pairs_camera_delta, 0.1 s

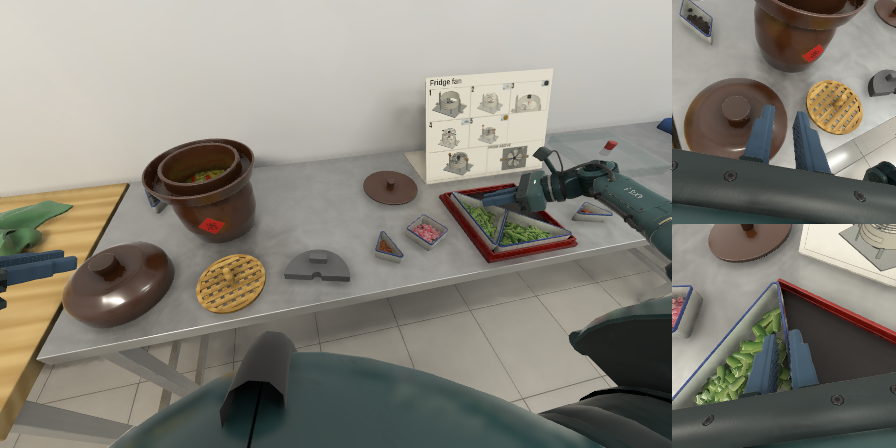R 408 -65 695, -65 13 75, 54 -61 58, 13. L -415 56 389, 30 -10 95, 92 28 -26, 21. Base. Camera 508, 0 -69 -72

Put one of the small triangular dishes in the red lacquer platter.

R: position x=-12 y=-5 z=-16 rotation rx=-0.5 ry=+1.4 rz=+0.7 | L: position x=+0 y=+0 z=+0 | base forward=+0 left=+0 turn_left=+0.0
